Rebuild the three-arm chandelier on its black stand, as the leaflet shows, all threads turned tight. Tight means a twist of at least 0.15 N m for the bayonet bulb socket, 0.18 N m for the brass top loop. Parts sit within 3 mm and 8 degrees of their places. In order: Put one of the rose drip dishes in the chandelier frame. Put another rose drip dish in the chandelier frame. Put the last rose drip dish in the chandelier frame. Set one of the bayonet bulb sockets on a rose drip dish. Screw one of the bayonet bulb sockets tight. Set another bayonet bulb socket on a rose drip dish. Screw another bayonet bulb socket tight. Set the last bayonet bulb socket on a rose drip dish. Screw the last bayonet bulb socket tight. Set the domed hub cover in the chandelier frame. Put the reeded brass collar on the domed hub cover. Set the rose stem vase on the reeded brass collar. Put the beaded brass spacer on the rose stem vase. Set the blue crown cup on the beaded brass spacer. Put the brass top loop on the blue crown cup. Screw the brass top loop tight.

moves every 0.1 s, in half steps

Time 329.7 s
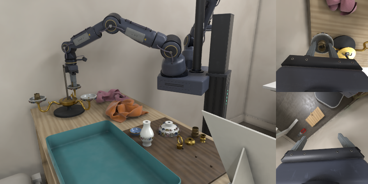C517 R632523661500600500400500502110e619442588 L398577547500600500559500419041e467488529

hold
hold
L503498500500500500500
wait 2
L502498501500500500460
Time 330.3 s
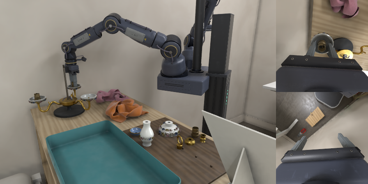C517 R632523661500600500400500502110e619442588 L398578547500600500563500422041e467488529

hold
hold
hold
hold
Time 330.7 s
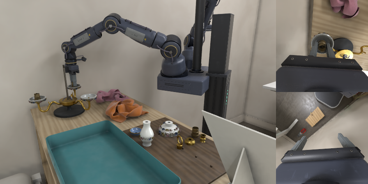C517 R632523661500600500400500502110e619442588 L398578547500600500563500422028e467488529

hold
L501498498500524500500
L501498498500566500500
L501498498500594500500
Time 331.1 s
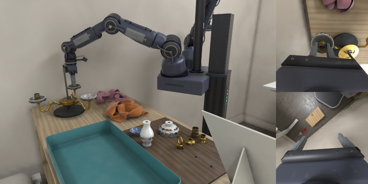C517 R632523661500600500400500502110e619442588 L398578547500600500535500406028e467488528

L501498498500604500500
L501498498500604500500
L503498500500606500500
L503498500500604500500
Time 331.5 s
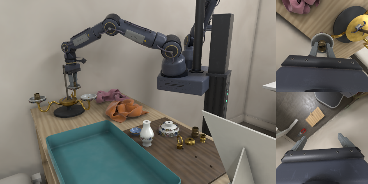C517 R632523661500600500400500502110e619442588 L398578547501600500459500409028e466489525

L503498500500606500500
L503498500500604500500
L503498500500604500500
L503498500500604500500e498510480
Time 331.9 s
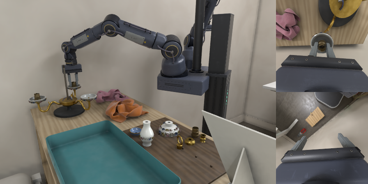C517 R632523661500600500400500502110e619442588 L398578547500600499407500464028e466491522

L503498500500604500500
L503498500500604500500
L503498500501604498500
L503498500501604498500
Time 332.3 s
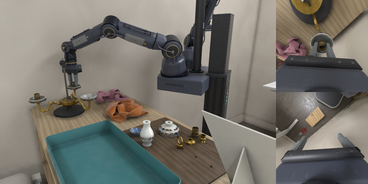C517 R632523661500600500400500502110e619442588 L398578547500600500409500541028e466493519

L503498500500602500500
L503498500500596500500
L503498500500588500500
L503498500500578500500
